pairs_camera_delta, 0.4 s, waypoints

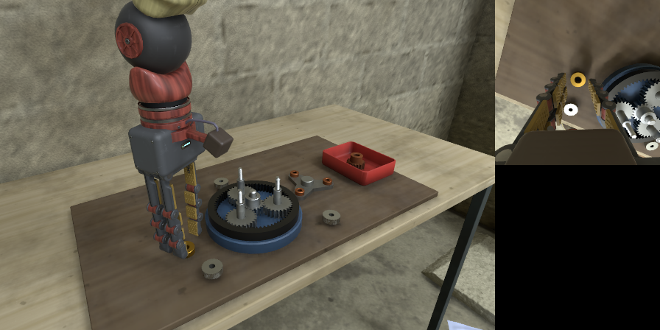R -97 102 489, 3 89 46, 48 -42 77, 39. Base. Camera 367, -3 -89 -46

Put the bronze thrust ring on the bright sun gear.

position x=-1 y=+13 z=+10 rotation rx=+0.0 ry=-0.1 rz=+0.1
